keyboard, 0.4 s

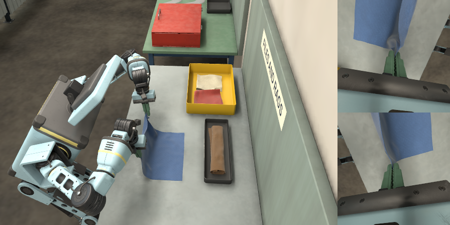R -163 1118 1010, 17 97 18, 98 -15 -11, 2. L -138 1126 1299, 13 97 -22, -99 14 5, 2. Base. Camera 1276, -2 65 76, 100 3 0

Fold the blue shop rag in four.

R> a3 f18 s2 q1 j2 x1 L> a7 f19 j2 x1
